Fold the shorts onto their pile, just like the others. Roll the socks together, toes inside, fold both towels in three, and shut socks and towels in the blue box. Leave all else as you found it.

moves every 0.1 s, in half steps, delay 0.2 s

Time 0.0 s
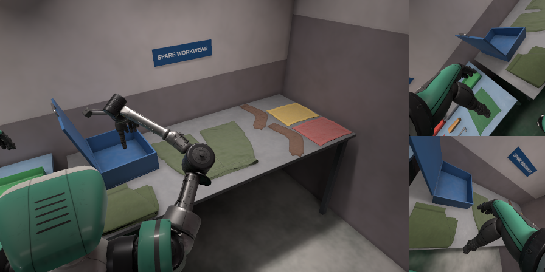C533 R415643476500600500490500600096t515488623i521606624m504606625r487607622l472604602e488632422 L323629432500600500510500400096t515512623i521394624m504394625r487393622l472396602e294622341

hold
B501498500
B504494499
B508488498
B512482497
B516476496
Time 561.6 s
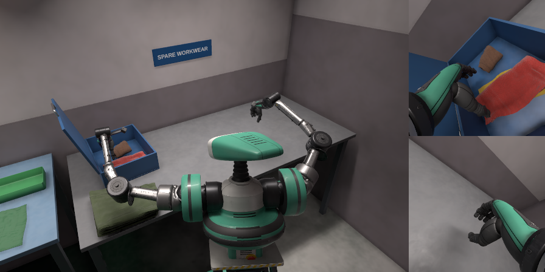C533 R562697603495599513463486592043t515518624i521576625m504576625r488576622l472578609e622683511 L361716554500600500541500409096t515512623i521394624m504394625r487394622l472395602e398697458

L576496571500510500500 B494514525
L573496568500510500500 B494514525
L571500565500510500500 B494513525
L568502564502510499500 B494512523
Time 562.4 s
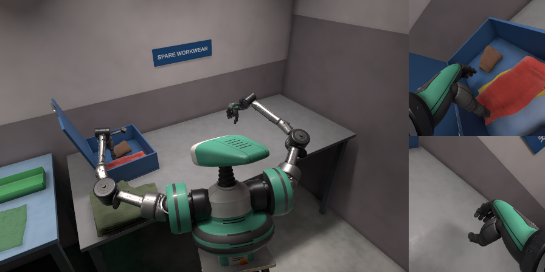C533 R528697600493599512451486586043t515518624i521576625m504576625r488576622l472578609e599683517 L361716554500600499541499409096t515512623i521394624m504394625r487394622l472395602e389694454

L545500542e512492531 B496508515
L537498535501504502500e510490525 B497507513
L529498526503504500500 B497506511
L522498521502504499500 B498504508
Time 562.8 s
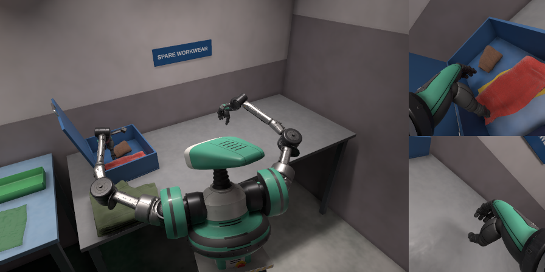C533 R518698598493599512448486584043t515518624i521576625m504576625r488576622l472578609e592683519 L361716554500600499541499409096t515512623i521394624m504394625r487394622l472395602e386693453

L514502512 B499502505
hold
L507498503 B500501501
L512498506500502500500 B500502503
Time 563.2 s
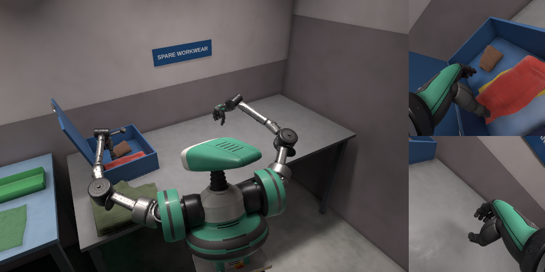C533 R513697597492599511446486583043t515518624i521576625m504576625r488576622l472578609e589683519 L361716554500600500541500409096t515512623i521394624m504394625r487394622l472395602e386693452

L518498512 B500504506
L526500519500504500500 B500505509
L534500527500504500500 B500507511
L543500533500506500500 B501508514
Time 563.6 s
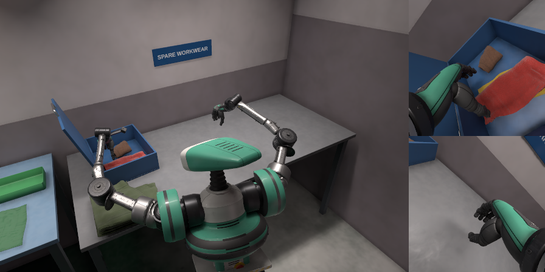C533 R509697597492599511445486582043t515518624i521576625m504576625r488576622l472578609e587683520 L361716554500600500541500409096t515512623i521394624m504394625r487394622l472395602e385693452

L551498537500506500500 B501509516
L556500541500508500500 B501510518
L563498546500508500500e519490533 B500512520
L567498548500508500500 B500513522
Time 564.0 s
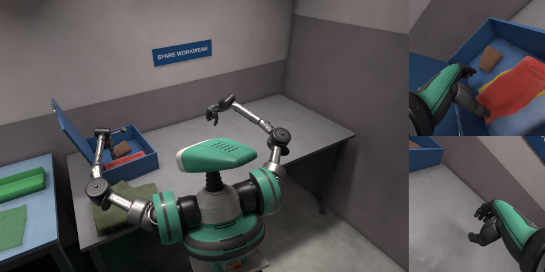C533 R498698596492599511441486580043t515518624i521576625m504576625r488576622l472578609e578683522 L361716554500600499541499409096t515512623i521394624m504394625r487394622l472395602e382692452

L570498550500508500500 B500513523
L576498554503510500500 B500513524
L578498555503510500500 B501514524
L580498556500510500500 B501515525
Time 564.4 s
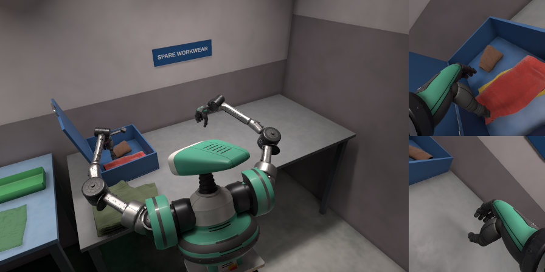C533 R481697593491599510436486576043t515518624i521576625m504576625r488576622l472578609e566683525 L361716554500600499541499409096t515512623i521394624m504394625r487394622l472395602e379691450

L577500556500510500500e534490547 B501515525
L577502556500510500500 B500514525
L576498554500510500500 B500514524
L577498553500510500500 B500513524
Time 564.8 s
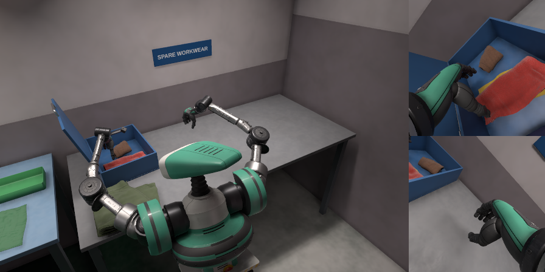C533 R465698590491599510432486572043t515518624i521576625m504576625r488576622l472578609e552683527 L360717554500600499541499409096t515512623i521394624m504394625r487394622l472395602e377689450

L570500550500510500500 B500513523
L564500548500508500500 B501512521
L560498543500508500500 B501511519
L555498539503506500500 B501510518
